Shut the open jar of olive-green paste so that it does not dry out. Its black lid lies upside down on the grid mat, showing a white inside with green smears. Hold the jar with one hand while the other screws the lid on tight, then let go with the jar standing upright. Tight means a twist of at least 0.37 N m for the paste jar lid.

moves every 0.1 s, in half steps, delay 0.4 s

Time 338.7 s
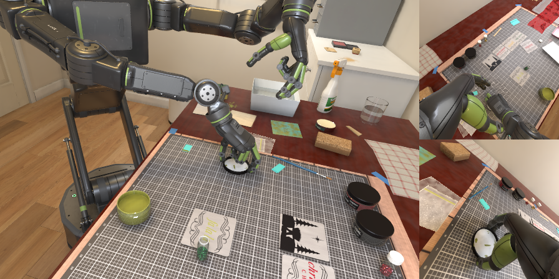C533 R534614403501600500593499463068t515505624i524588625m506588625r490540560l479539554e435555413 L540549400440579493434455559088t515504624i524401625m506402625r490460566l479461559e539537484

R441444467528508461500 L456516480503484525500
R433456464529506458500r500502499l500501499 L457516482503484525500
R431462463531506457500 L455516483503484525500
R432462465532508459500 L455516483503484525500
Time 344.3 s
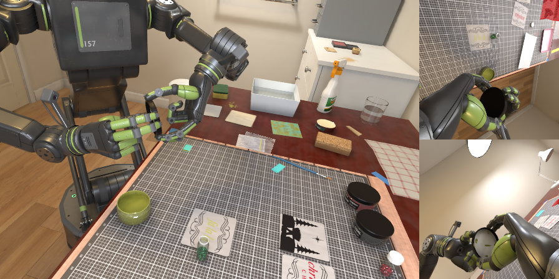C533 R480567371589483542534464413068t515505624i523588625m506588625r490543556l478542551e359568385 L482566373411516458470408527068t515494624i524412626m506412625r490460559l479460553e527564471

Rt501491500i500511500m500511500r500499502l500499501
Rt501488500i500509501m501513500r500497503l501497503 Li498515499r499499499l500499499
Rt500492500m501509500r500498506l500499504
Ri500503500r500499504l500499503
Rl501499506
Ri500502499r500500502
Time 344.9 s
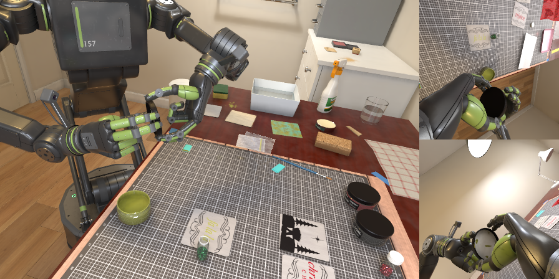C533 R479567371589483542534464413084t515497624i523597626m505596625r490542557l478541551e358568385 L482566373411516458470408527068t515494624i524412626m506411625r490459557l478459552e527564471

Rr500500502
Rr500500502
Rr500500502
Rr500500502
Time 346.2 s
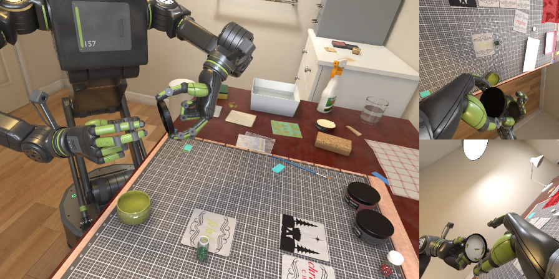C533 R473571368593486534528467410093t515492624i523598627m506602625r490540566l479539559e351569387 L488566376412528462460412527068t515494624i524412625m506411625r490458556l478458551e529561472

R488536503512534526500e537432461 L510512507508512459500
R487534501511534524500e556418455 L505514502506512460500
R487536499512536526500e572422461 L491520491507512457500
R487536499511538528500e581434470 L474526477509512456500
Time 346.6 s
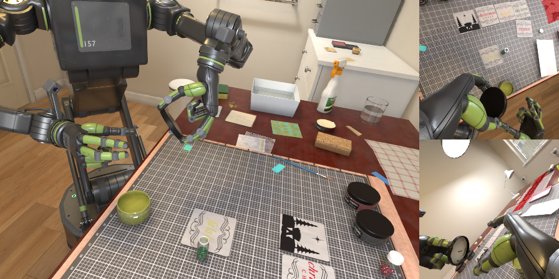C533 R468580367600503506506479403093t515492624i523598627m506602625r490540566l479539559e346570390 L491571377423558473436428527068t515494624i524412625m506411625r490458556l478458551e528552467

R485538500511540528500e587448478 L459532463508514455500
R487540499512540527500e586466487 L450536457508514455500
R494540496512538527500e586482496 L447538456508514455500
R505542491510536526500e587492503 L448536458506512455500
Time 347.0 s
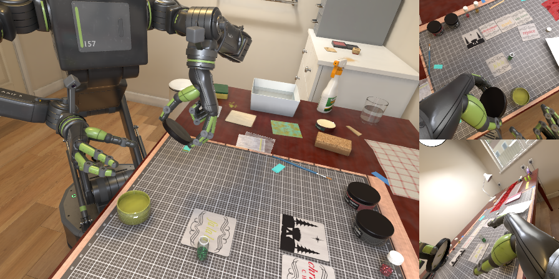C533 R465589366596522482484486402093t515492624i523598627m506602625r490540566l479539559e356556382 L493575377443580483419449530068t515494624i524412625m506411625r490458556l478458551e525547462

R523542483507530521500e585502508 L454532461505512458500
R536540477507522515500e576510512 L462528469504510465500
R534532478504516509500e560508512 L473522479505506476500
R527520486502510505500e544504511 L481512487502504484500
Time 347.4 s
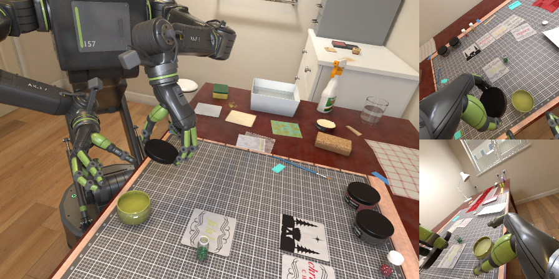C533 R461598364581543459460488409093t515492624i523598627m506602625r490540566l479539559e374548379 L484584368471596494410475536068t515494624i524412625m506411625r490458556l478458551e510543449

R515508493 L490504493
R504500500501502502500 L496502500498502496500
hold
hold
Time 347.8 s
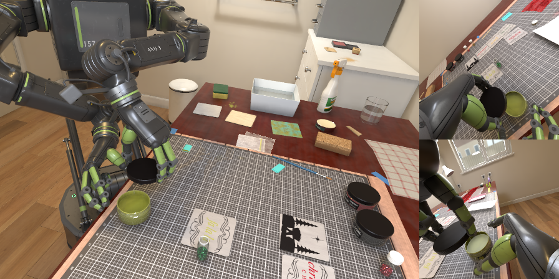C533 R466607359567553448446486417093t515492624i523598627m506602625r490540566l479539559e389549381 L477591361496600500409496542068t515494624i524412625m506411625r490458556l478458551e494542440

R503498501t500501500i501505498
R504500500t500506501i500504499m500497500r500500499
R508502499t500501500m499500500r500500501
R507502497t500499500i500504499m500499500 L502496504
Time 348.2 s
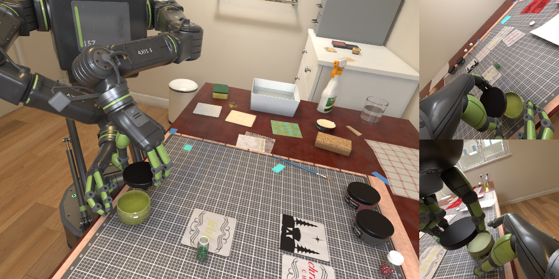C533 R468609358564555447444486418093t515492624i523598627m506602625r490540566l479539559e392549382 L476592360501600500410501543068t515494624i524412625m506411625r490458556l478458551e491542439

R507504497501500502500i500501499r500500501
R507504497
R507502497
R507502497
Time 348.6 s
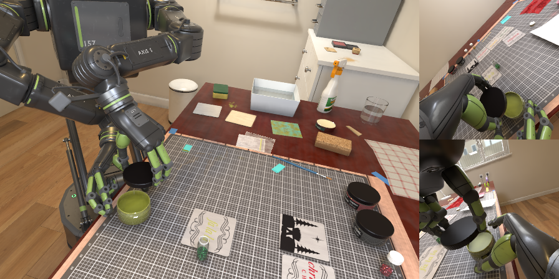C533 R469609357565555447444486418090t515495625i523600626m506601625r490540565l479539559e393549382 L476592360501600500410501543068t515494624i524412625m506411625r490458556l478458551e491542439

R507502497
R506502499
R504502500e510496502
R503502501
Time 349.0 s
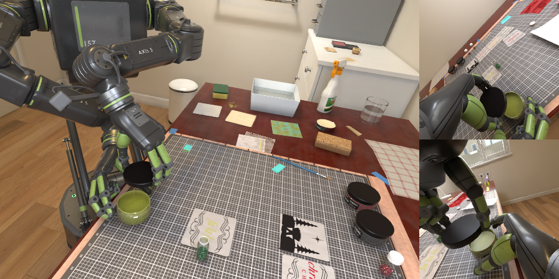C533 R470610356564555447444486418094t515492624i523601625m506601625r490540566l479539559e394550383 L476592360500600500410500543068t515494624i524412625m506411625r490458556l478458551e491542439

R501502502
R499504503
R501504502
R501504502
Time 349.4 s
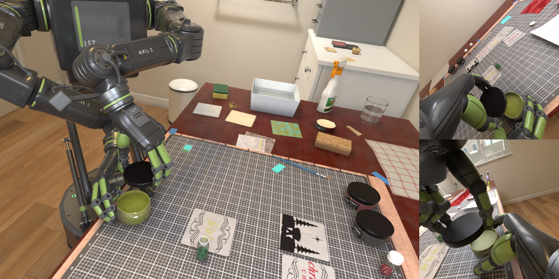C533 R472612355564555447444486418094t515492624i523601625m506601625r490540566l479539559e395550383 L476592360500600500410500543068t515494624i524412625m506411625r490458556l478458551e491542439

R499504503
R501498502
R501496502
hold
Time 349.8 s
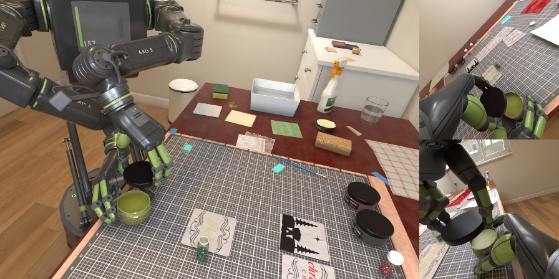C533 R472613355564555447444486418094t515492624i523601625m506601625r490540566l479539559e396551384 L476592360500600500410500543068t515494624i524412625m506411625r490458556l478458551e491542439

hold
hold
hold
Ri500499500m500499500
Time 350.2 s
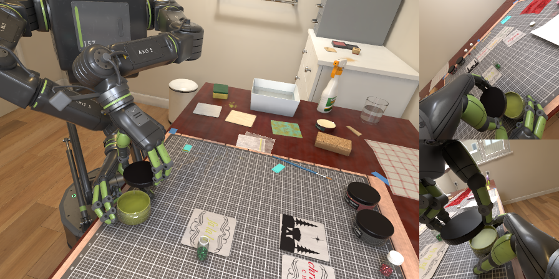C533 R472613355564555447444486418094t516492624i523601625m506601625r490540566l479539559e396551384 L476592360500600500410500543068t515494624i524412625m506411625r490458556l478458551e491542439

Rt500511500i500487500m500488500
hold
Rt499510500i500488500m500488500
Rt499509499i500488500m500488500
Rt500511500i500501500m500488500
Rt500498500m500492500
Rt501514500i500494500m500496499r500500498l500500499
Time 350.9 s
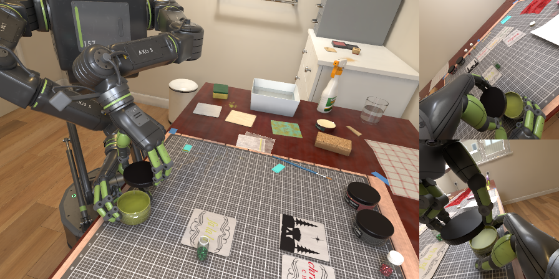C533 R472613355564555447444486418073t516502625i523590625m506590625r490540566l479539559e396551384 L476592360500600500410500543068t515494624i524412625m506411625r490458556l478458551e491542439

Rt501528498i499485499m500489497r500500497l500500498
Rt502539494i499481498m500485496l501500497
Rr500500497
Ri499482498m499483496r500500497l501501497
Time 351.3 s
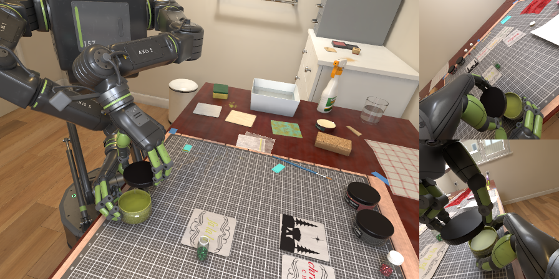C533 R472613355564555447444486418068t515503625i523589625m506584626r490540566l479539559e396551384 L476592360500600500410500543068t515494624i524412625m506411625r490458556l478458551e491542439

Rt502537494r500500497
Rr500500497l500500498
Rm500483496r500500497l500500498
hold
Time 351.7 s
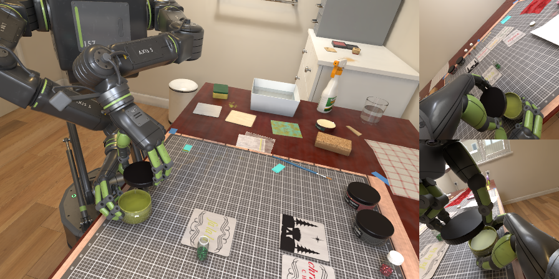C533 R472613355564555447444486418064t515506625i524585625m507584625r490540563l479539556e396551384 L476592360500600500410500543068t515494624i524412625m506411625r490458556l478458551e491542439

Rr500501497l500501498
Ri499486499
Ri500502501
Ri501514498
Rt501536494i501514498m500482496
Rt500531494i501514497m500477495
Rt499527495i501512498m500474495
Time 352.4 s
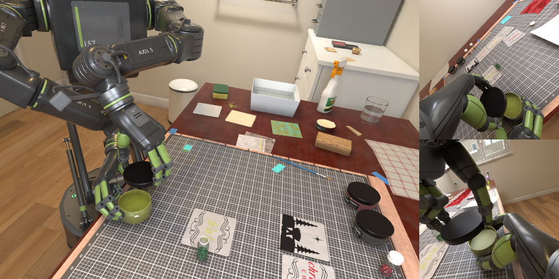C533 R472613355564555447444486418064t516506625i524585625m506584625r491541557l479540552e396551384 L476592360500600500410500543068t515494624i524412625m506411625r490458556l478458551e491542439

Ri501507499
Ri501504499
Ri501504499
hold
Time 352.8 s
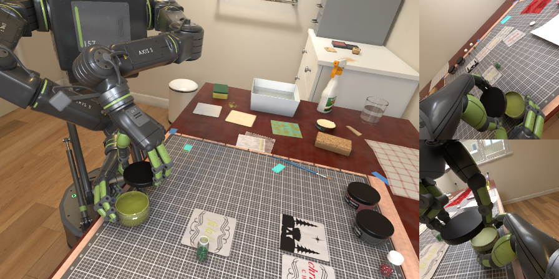C533 R472613355564555447444486418068t516512625i525601623m506590626r491541557l479540552e396551384 L476592360500600500410500543068t515494624i524412625m506411625r490458556l478458551e491542439

hold
L501498502
L496506495
L490518487503500501500
L486530478503500503500
L483536472504500505500
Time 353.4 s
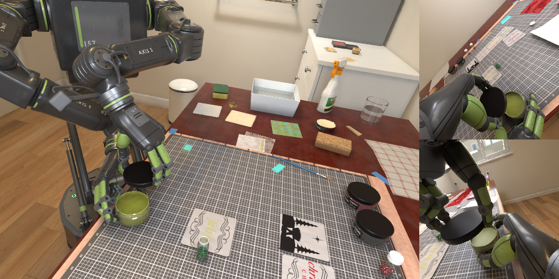C533 R472613355564555447444486418074t516512625i526612621m506590626r491541557l479540552e396551384 L476592360500600500410500543068t515494624i524412625m506411625r490458556l478458551e491542439

L486534480503500503500
L491530491
L497522497
L500514500
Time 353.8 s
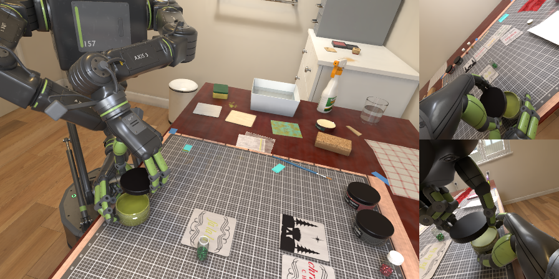C533 R472613355564555447444486418074t516512625i526612621m506590626r491541557l479540552e396551384 L474596357499600502410499543068t515494624i524412625m506411625r490458556l478458551e485544437

L502506504
L502500504
hold
hold
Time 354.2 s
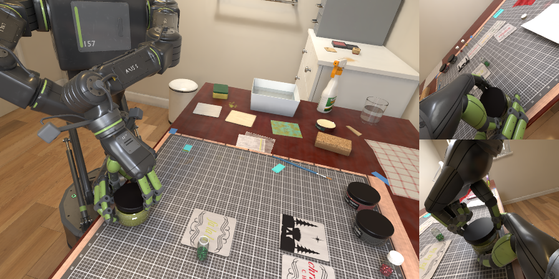C533 R472613355564555447444486418074t516512625i526612621m506590626r491541557l479540552e396551384 L472603353498600504410497543068t515494624i524412625m506411625r490458556l478458551e477547436

hold
hold
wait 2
L502496504
hold
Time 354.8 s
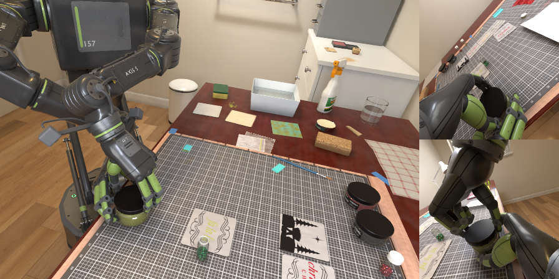C533 R472613355564555447444486418074t516512625i526612621m506590626r491541557l479540552e396551384 L472604353498600503410497543068t515494624i524412625m506411625r490458556l478458551e477548436

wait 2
L500498504
L500502504502500499500
L500504504
L500504504
L500504504
L502504504
L501504502
L500504504
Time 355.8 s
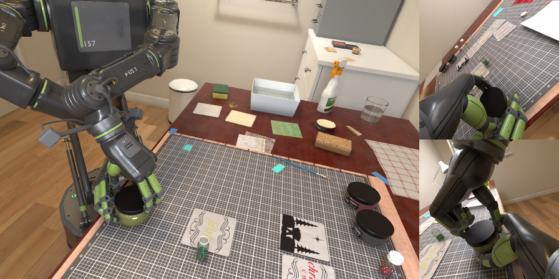C533 R472613355564555447444486418074t516512625i526612621m506590626r491541557l479540552e396551384 L472604354498600504410497543068t515494624i524412625m506411625r490458556l478458551e476548436

L500496504
hold
hold
hold
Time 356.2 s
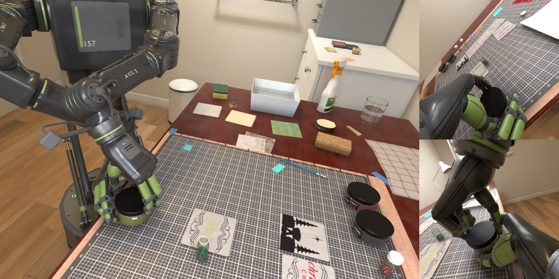C533 R472613355564555447444486418074t515512625i526612621m506590626r491541557l479540552e396551384 L472606353498600504410497543068t515494624i524412625m506412625r490458556l478458551e475549436

hold
hold
L500498504
L498500505
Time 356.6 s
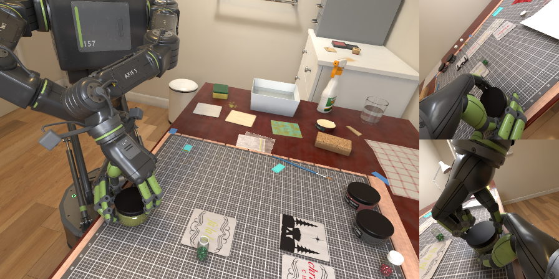C533 R472613355564555447444486418074t515512625i526612621m506590626r491541557l479540552e396551384 L472605354498600504410497543068t515494624i524412625m506412625r490458556l478458551e476549436

L498502505
L498502505
L496504506501504502500
L496504506501512502500
L498502505500520500500
L498500505500524500500t500471496r500499499
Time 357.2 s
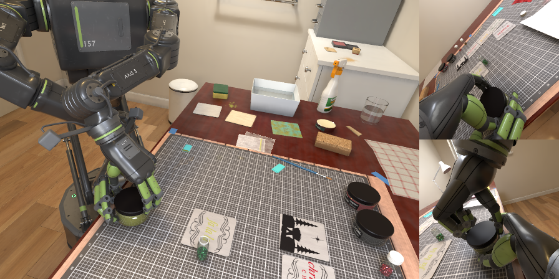C533 R472613355564555447444486418074t515512625i526612621m506590626r491541557l479540552e396551384 L472606354498600504410497543067t515494624i524411625m506411625r490458556l478458551e476549436

L498500505500524500500
L497500503501524502500
L497502503501524502500
L499502503500526500500
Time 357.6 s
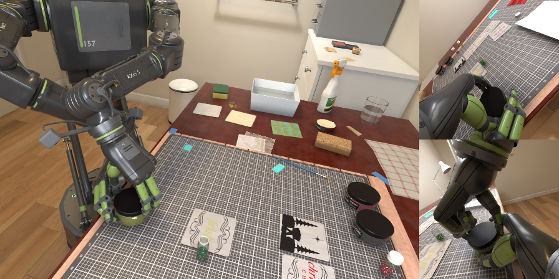C533 R472613355564555447444486418074t515512625i526612621m506590626r491541557l479540552e396551384 L472606354499600504413497550067t516494624i524411625m506411625r490458556l478458551e480550437

R501498502500500500500 L501498502500498500500t496471496i500517500
hold
Lt494471496
hold
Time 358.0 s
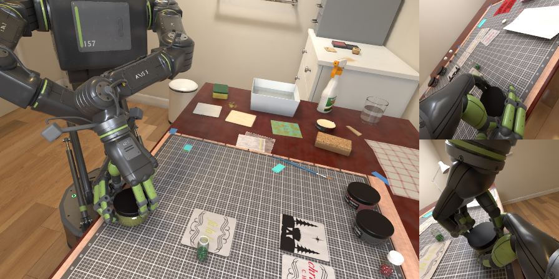C533 R472613355564555446444486419074t516512625i526612621m505590625r491541557l479540552e396551384 L472606354499600505423496564067t518493624i523410625m505411625r490457556l478458551e486550438

hold
L500498504500500500500
L500500504500494500500
L500502504499488498500
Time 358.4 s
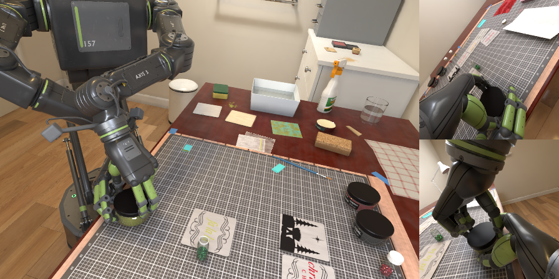C533 R472613355563555446443486419074t516512625i526612621m506589625r491541557l479540552e397551384 L472606354499600505422497562067t517493624i524411625m505411625r490457556l478458551e485551438

L500504504499484498500
L500504504499484498500
L500504504499482498500
L502506504500482500500
L502506505500488500500t503472497m500517498
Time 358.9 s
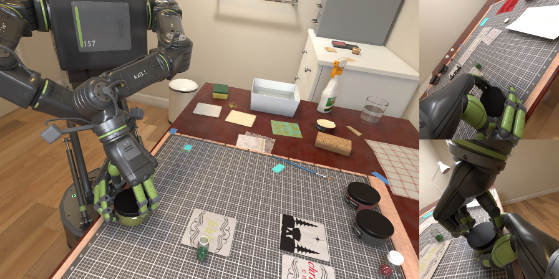C533 R472613355563556446443486419074t516512625i526612621m506589625r491541557l479540552e396551384 L472606354500600504419497559067t515493624i524411625m506411625r490457556l478458551e483551438

hold
Lt506472497
hold
hold
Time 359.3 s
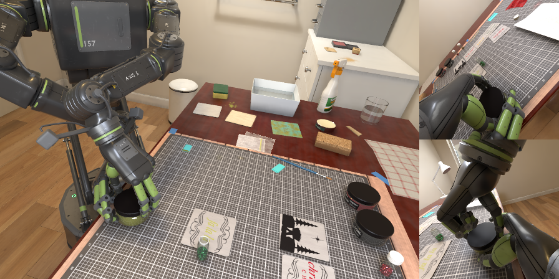C533 R472613355564555447444486419074t515512625i526612621m506589625r491541557l479540552e396551384 L471607354501600503413499548067t510493624i525411625m507410625r490457556l478458551e478551436

L501504506503502501500
L501504506503510501500
L500504504502516504500t505471497i497516500m499516498
L502504504502518504500
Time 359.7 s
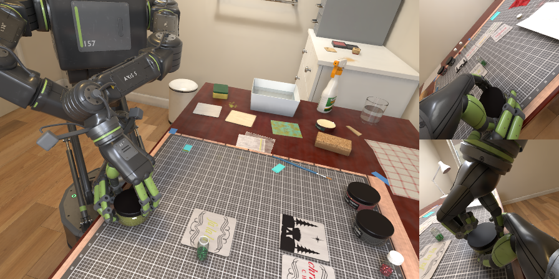C533 R472613355564555447444486418074t515512625i526612621m506589625r491541557l479540552e396551384 L472607354501600502412500547068t513494624i525411625m507411625r490457556l478458551e477551436

L500504504501520502500
L500504504501520502500
L500504504501518502500t500471496
L500504504501514502500
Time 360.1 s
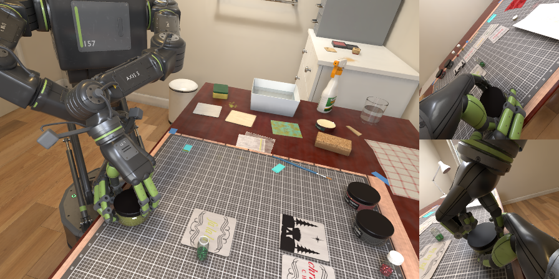C533 R472613355564556447444486418074t515512625i526612621m506589625r491541557l479540552e396551384 L472607354501600503415500552068t515494624i525411625m507411625r490457556l478458551e480551437

L499506503501510502500
L499504503501506502500
L500504504501506502500t498471496i499516499
L500504504503508501500
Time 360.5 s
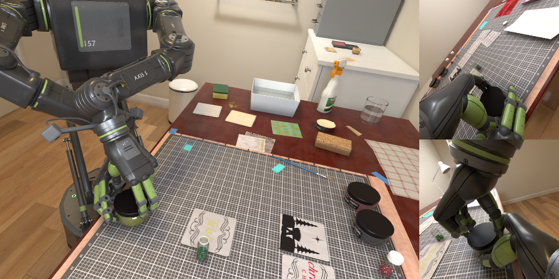C533 R472613355564555446444486419074t515512625i526612621m506589625r491541557l479540552e396551384 L472607354502600503423500564068t518494624i524411626m506411625r490457556l478458551e486552438

L500504504503510501500
L500504504501514502500
L500504504501518502500
L500504504501520502500
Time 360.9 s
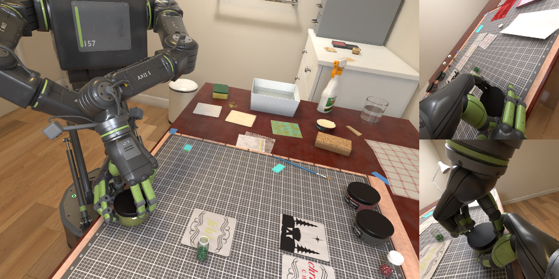C533 R472613355564555446444486419074t516512625i526612621m506589625r491541557l479540552e396551384 L472607354502600502427500568067t517493624i524411626m506411625r490457556l478458551e488552439

L500504504501516502500
L500504504501510502500
hold
hold
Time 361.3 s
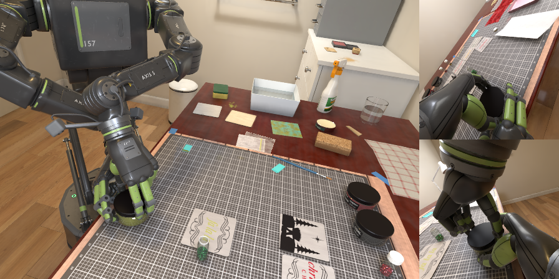C533 R472613355564556446444486419074t515512625i526612621m506589625r491541557l479540552e396551384 L472607354502600502434500575067t516493624i524411625m506411625r490457556l478458551e491552440

L500504504502500504500t499469496i498517500m501516498
L501504502500500504500
L503504501500506504500t500468495
L501504502500516504500m500517498
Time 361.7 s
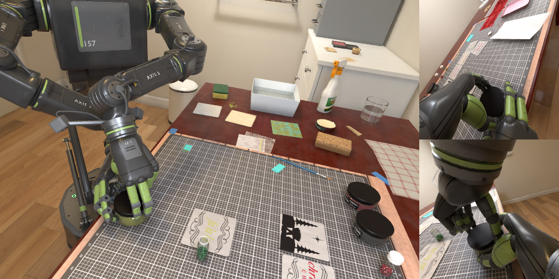C533 R472613355564556446444486419074t515512625i526612621m506589625r491541557l479540552e396551384 L472607354502600502440500580067t516493624i524411625m506411625r490457556l478458551e494552441

L502504504501524502500
L502502504501528502500i499517499
L501502502501536502500
L502504504501550502500
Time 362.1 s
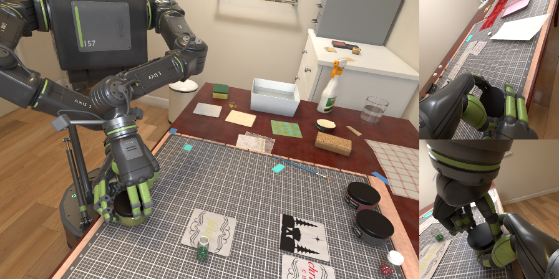C533 R472613355564555446444486419074t516512625i526612621m506589625r491541557l479540552e396551384 L472607354500600501441499581067t514494624i524411626m506411625r490457556l478458551e495553441

L502502504501554502500
L502502504501542502500
L502502504501524502500
hold
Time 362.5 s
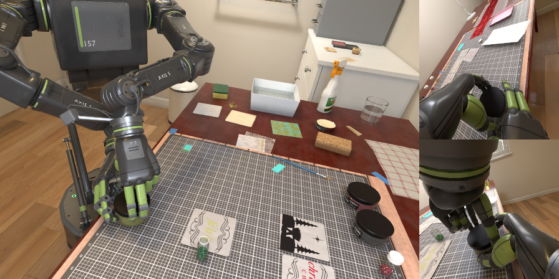C533 R472613355564555446444486419074t516512625i526612621m506589625r491541557l479540552e396551384 L472607354500600501459499591067t514494624i524412625m506411625r490457556l478458551e500553444

hold
Lt501474497i498513499m500513498
Lt500490500i499505500m500505500
Lt500501500i500499500m500499500
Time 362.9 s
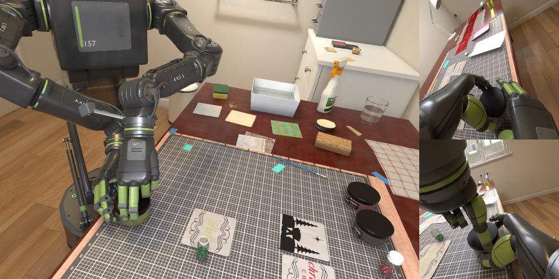C533 R472613355564556446444486419074t516512625i526612621m506589625r491541557l479540552e396551384 L472607354499600500487500599067t514494624i524412625m506411625r490457556l478458551e505554447

L501502502502500499500t500503500i500497500m500497500
Lt500504500i500496500m500495500
Lt500509500i500492500m500492500r500501502l500501501
L502498504t500510500i500495500m500495500r500502506l501502505
Lt500510499i500498500m500499500r500501504l500502504
Lr500501507l501502506
